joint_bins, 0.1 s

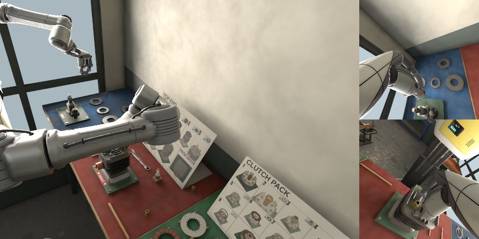R joints 90 33 -99 80 -48 87 52, 490 -23 1046, -1 1 -100, -100 -3 1, 8, tips 16 33 134, 17 67 135, 7 47 73, -11 45 65. L joints 88 105 -85 122 -110 69 -107, 504 439 1169, 0 0 -100, -87 -50 0, 0, tips 19 -45 122, 20 -57 124, 7 -47 74, -11 -45 65. Torso joints 821. Base. Camera 155 -748 1757, 53 62 -58, 80 -59 11

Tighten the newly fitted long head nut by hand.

132 121 127 128 114 140 100 19 128 128 128 128 128 128 128 128 129 128 127 129 128 128 128 128 128 128 128 0 128 128 128 128 128 128 128 128 128 128 128 128 129 128 128 128
